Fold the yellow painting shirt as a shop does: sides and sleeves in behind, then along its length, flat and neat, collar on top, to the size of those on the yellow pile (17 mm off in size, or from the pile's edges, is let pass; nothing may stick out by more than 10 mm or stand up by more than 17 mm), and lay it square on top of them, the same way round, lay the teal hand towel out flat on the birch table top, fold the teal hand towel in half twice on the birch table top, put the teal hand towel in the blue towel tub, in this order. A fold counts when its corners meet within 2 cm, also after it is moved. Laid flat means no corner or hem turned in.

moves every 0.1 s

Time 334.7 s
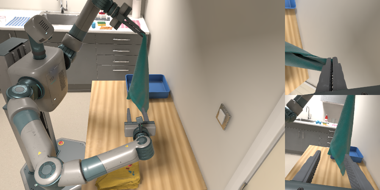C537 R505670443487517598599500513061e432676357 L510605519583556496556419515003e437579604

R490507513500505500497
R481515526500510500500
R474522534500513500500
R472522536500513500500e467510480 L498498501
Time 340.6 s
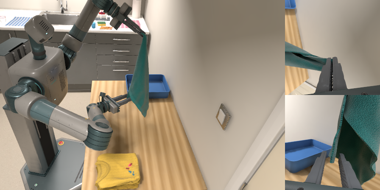C537 R496709518574509567567499426020e466669398 L510605520583556496556419515003e437579604

hold
R499499500500500500490
hold
R499499500500500500495
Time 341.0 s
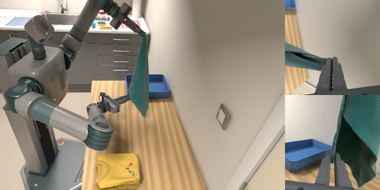C537 R496709519574509567567499426003e466670399 L510605520583556496556419515003e437579604

R499499500500500500495
hold
hold
hold
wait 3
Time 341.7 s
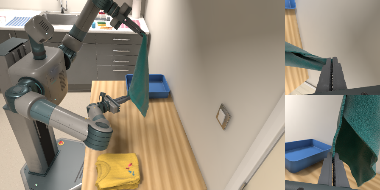C537 R496709519574509567567499426003e466669399 L510605520583556496556419515003e437579604

hold
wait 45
R495497491498498501500 L498499501500500501500
R491495483496496501500 L498499503
R489492476494495502500 L498499504500500502500
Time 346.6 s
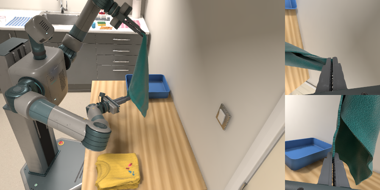C537 R494709515572512569569498428003e465667395 L510605520582557496557419515003e437580605

R488492475493495502500 L497500505500500502500
R489491476493495502500e484463472 L498500506500500503500
R490491477493494502500 L498501507499501503500
R492490477493494502500 L499501507499501503500
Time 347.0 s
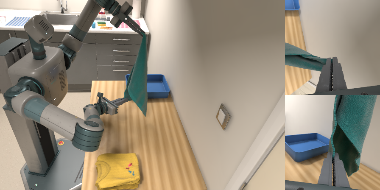C537 R491706507567519572574494433003e459655386 L509606522580560496560422515003e437580606

R493490476492494502500 L499501507
R494489477492495502500 L499501507500500502500
R495488477492495502500 L498501508500500503500
R496488478493495502500 L498501508500500503500
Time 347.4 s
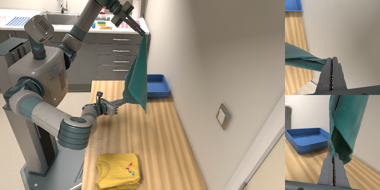C537 R489702499562527574578490438003e451643377 L509606525578563495563424515003e438582609

R497487478493494502500 L499502509500500503500
R498487478493494502500 L499502509500500503500
R499486478492495502500 L499502509499500503500
R500486478492495502500 L498502510500500504500
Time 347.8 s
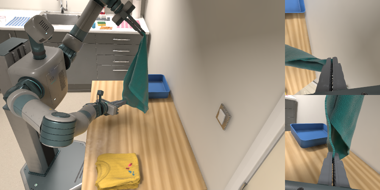C537 R488698491556535575582487444003e440631370 L510607528575566495566426516003e438583611

R502484479492495502500 L498503511500500505500
R503483478492494502500 L499504512500500506500
R504482478492494502500 L499505513500500507500
R506480478492494502500 L499506514500500507500
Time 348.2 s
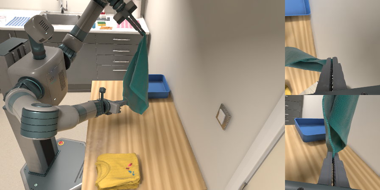C537 R490692483550544575586485452003e430619366 L510609532570571495571431515003e439585613

R507479478492494502500 L499506515501500507500
R507477478492495502500 L499507516501500507500
R508477478492495502500 L499507516501500507500e501505507
R508476478492495502500 L499508516500500507500
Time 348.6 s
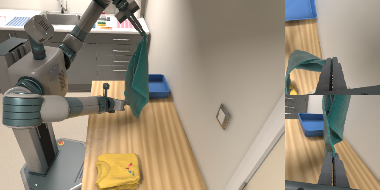C537 R493685475544552574590483459003e420609366 L510612538564577496576437514003e440588616

R509477479492494502500 L499508516500500506500
R509477480492494502500 L499509516500500506500
R510478481492494502500 L500510516501500507500
R510479483492495502500 L500511515501499507500
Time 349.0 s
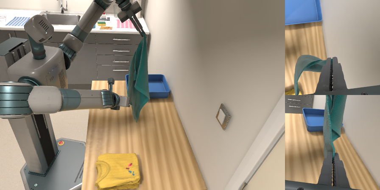C537 R496677468537560571593482467003e414601368 L510615543558581496581443514003e440590619

R510481484492495502500e497489508 L499511513501500507500
R509483486492495502500e501495506 L499511512500500507500
R509485487492494502500e505500503 L499511511500500507500
R509488489492494502500e508503503 L500511510500500507500
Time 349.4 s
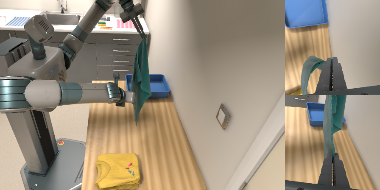C537 R499671463531567568595482475003e413598370 L511620547551586497585450514003e441592620

R509489490493495502500e510505502 L500512509500500508500
R510490490493495502500e512506502 L499513508500500509500
R510489491493495501500e513507502 L499514508500500509500
R511490491493495501500e515509503 L499516508500500508500
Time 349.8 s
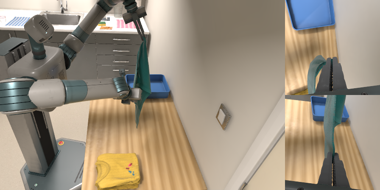C537 R503668460525573563597482483003e416600371 L511625550542591497590459514003e444594621

R511490492493495501500e517510504 L499517508499500508500
R512490492493495502500e519510505 L499518508499500509500
R513490493493495502500e520510506 L499519508499500509500
R514491493493495502500e521510508 L499521507500500509500
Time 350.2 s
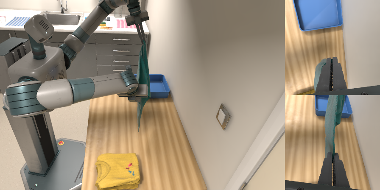C537 R508665457519579558598484490003e422603372 L511631553533594496594468514003e446597622

R514491493493495501500 L499521507500500509500
R514491493494495501500 L499522506500500509500
R514492494493495502500 L498522506499500509500
R515493495493495502500 L498524506499501509500
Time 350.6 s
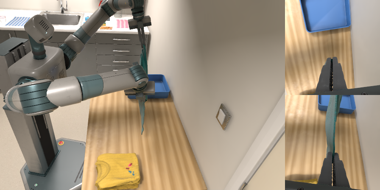C537 R513662454514584553599486497003e428604376 L512639555522597496597478514003e449601623

R516493496493495502500 L499525506499501509500
R516494496493495501500 L499526505499501509500e509511500
R516495496493495501500 L499526504500500508500
R516495497493495501500 L499526504500500508500
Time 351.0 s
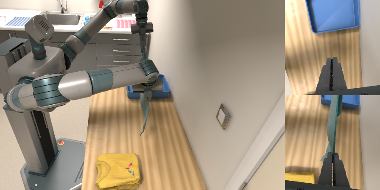C537 R519661453509588546599488504003e435603384 L512649557512599495598489513003e452605623

R517496498493495502500 L499527503500500508500
R518497499493495502500 L499528503499500509500
R517498500493496501500 L500527503499500509500
R511499500495497501500 L499518502
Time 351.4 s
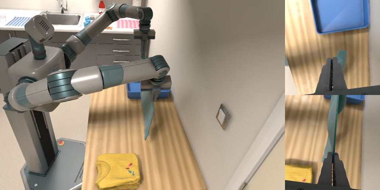C537 R526660453504592539599491511003e443604393 L512659558502600495599499513003e455610624

L498509500500500503500
L497501499
hold
hold
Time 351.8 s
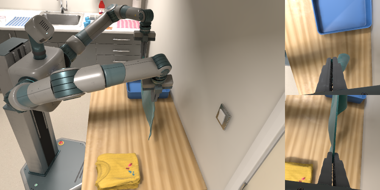C537 R526660453503592538599492512003e444604396 L512660558501600495599500513003e456611624

hold
hold
hold
R499499499 L499499498
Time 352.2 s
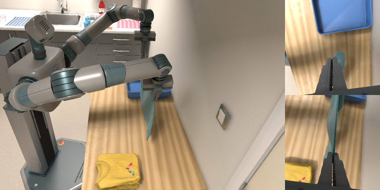C537 R526660453503593538599492512003e444604396 L512660558500600495599500513003e456611624

hold
hold
hold
hold
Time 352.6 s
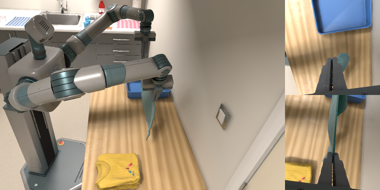C537 R527660453503592538599492512003e444604396 L512660558501600495599500513003e457611623

R498499499
hold
hold
hold
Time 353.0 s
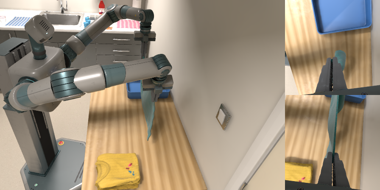C537 R526660452503592538599492512003e444604396 L512660558501600495599500513003e457611623

hold
hold
hold
hold
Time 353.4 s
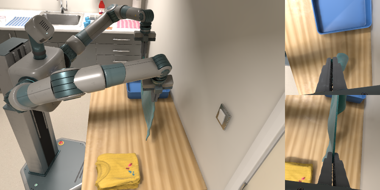C537 R526660452503592538599492512003e444604396 L512660558501600495599500513003e457611623

hold
hold
hold
hold
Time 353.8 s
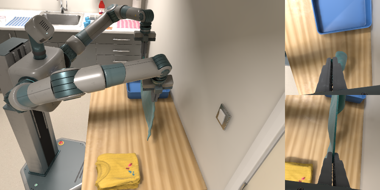C537 R526660452503592538599492512003e444604396 L512660558501600495599500513003e457611623

hold
hold
hold
hold
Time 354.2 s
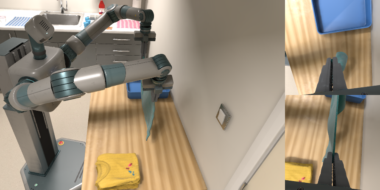C537 R526660452503592538599492512003e444604396 L512660558501600495599500513003e457611623

hold
hold
hold
hold
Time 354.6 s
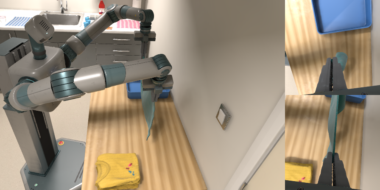C537 R526660452503592538599492512003e444604396 L512660558501600495599500513003e457611623

hold
hold
hold
hold
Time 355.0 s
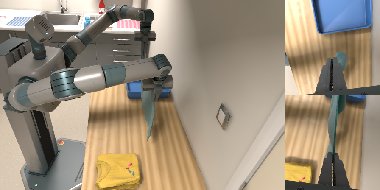C537 R526660452503592538599492512003e444604396 L512660558501600495599500513003e457611623

hold
hold
hold
hold
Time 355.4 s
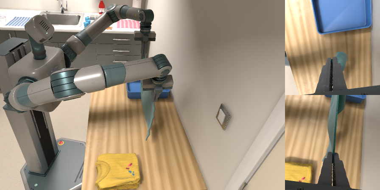C537 R526660452503592538599492512003e444604396 L512660558501600495599500513003e457611623

hold
hold
hold
hold
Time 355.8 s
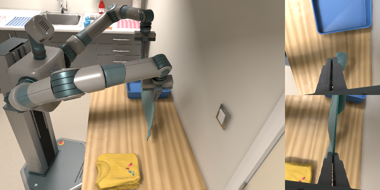C537 R526660452503592538599492512003e444604396 L512660558501600495599500513003e457611623

hold
hold
hold
hold
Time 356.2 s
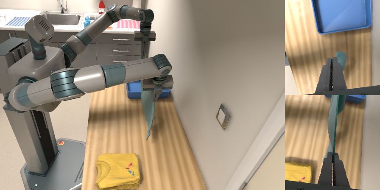C537 R526660452503592538599492512003e444604396 L512660558501600495599500513003e457611623

hold
hold
hold
R500499499 L500499498498499499500
R502498498 L501498496495498498500
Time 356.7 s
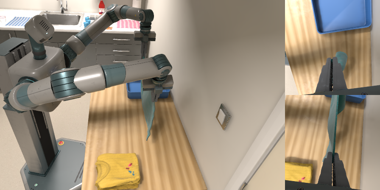C537 R527660452503592538599492512003e444604396 L513660557501600494599500514003e457611624

R504498496500500499500 L503498493491496497500
R507497494e505501506 L505497489487494496500
R509497492499500498500e506502507 L506497487484492497500
R510497491e507503508 L507496485482490498500
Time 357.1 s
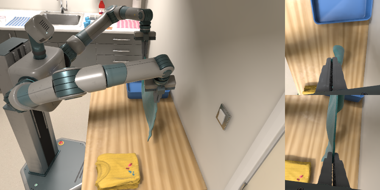C537 R530659450505593537599490512003e445604397 L515660554506598479598499521003e455614628

R509497491498500498500 L507496485481488500500
R509497491 L507496485481487502500
R509497491 L507497486482487503500
R509497492499501499500 L506497487482487504500e496513511
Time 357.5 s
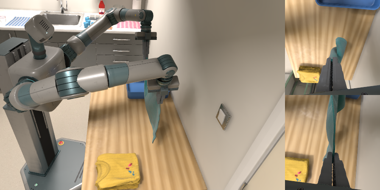C537 R533659447506593536599489512003e447605399 L517659549508591459593508535003e453620633

R508497492499501498500 L506496488483487506500
R507497492 L505496488483487507500
R506497492499500498500 L505497489483487507500
R507497493499500499500 L505497489484486508500
